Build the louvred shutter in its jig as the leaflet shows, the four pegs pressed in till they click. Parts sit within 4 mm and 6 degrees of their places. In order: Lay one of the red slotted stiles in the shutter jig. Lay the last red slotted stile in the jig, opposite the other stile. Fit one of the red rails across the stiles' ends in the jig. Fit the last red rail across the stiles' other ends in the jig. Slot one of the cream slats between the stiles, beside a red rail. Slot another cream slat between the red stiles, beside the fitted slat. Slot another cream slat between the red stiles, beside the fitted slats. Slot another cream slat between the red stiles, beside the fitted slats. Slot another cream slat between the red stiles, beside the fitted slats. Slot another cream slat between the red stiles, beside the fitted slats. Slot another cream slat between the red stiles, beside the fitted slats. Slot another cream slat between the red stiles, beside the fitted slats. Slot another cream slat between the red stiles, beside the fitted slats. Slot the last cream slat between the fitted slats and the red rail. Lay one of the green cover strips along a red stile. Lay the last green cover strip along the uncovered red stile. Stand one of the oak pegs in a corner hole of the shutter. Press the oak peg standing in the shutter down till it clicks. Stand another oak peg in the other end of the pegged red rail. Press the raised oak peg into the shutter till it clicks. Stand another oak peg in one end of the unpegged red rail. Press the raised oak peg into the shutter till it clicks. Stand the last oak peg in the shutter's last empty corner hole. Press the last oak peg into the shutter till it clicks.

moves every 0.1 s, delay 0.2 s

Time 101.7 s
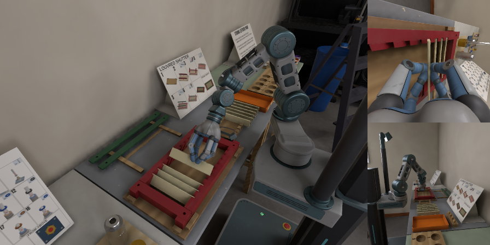C536 R514656400461571442413450498007t500488656i513500656m500513657r488500656e585558450

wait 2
R498500500
R498501500499501501500
hold
R499501499
R498502498
R498504497
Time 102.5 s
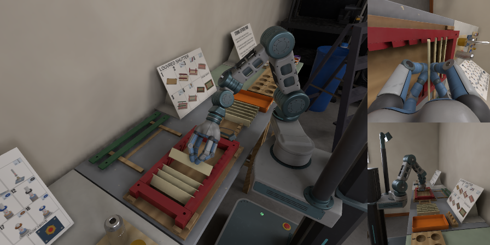C536 R513657400459570441414450500007t500488656i513500656m500513657r488500656e584559450

R498504496
R498504496
R498504496
R498504497
R498504497
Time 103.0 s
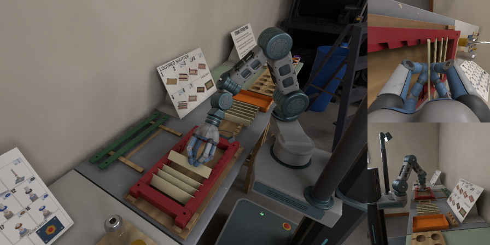C536 R512659398460570441414450499007t500488656i513500656m500513657r488500656e582560449

R498504497
R498504497
R498504497
R497504496
R497504496
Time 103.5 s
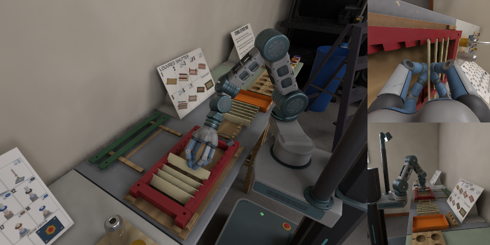C536 R511661397459570441414450500007t500488656i513500656m500513657r488500656e579561448

R498504497
R499504497
R498504497
R498503496
R498503496
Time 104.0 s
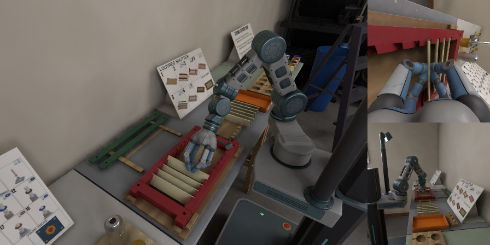C536 R510663395459570441414450499007t500488656i513500656m500513657r488500656e576562447

R498504496
R497504497
R497504497
hold
R500501499
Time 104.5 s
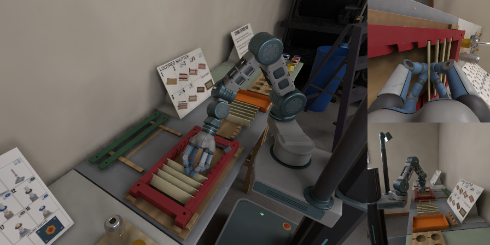C536 R508665393460570441414450499007t500487656i513500656m500513657r488500656e574563446

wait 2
Rt500517490i472500480m500470479r528500480
Rt500508496i487500493m500486492r513500493
Rt500499500i501500500m500501500r499500500
Rt500497500i503500500m500503500r497500500
Rt500496500i504500500m500504500r496500500
Rt500492500i508500500m500508500r492500500
Rt500491500i509500500m500509499r491500500
